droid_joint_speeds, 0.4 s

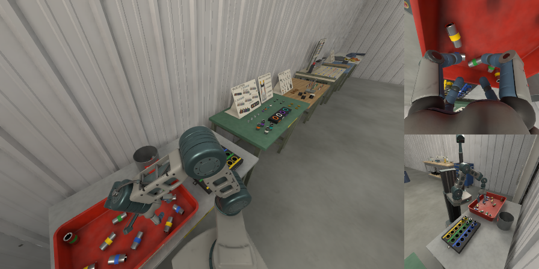R joints 24 -107 17 114 31 59 61, 350 199 929, 23 -27 -94, 97 -2 24, 63, tips 0 -41 157, 41 0 158, 0 41 157, -41 0 157. Torso joints 578. Base. Camera 18 129 1561, 72 -31 -63, -39 -92 0

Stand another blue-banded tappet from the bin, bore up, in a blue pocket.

[-0.48, 0.09, 0.38, -0.36, -0.04, -0.01, 0.07, 0.61, 0.000, 0.000, 0.000, 0.000, 0.000, 0.000, 0.000, 0.000, 0.000, 0.000, 0.000, 0.000, 0.000, 0.000, 0.000, 0.000]
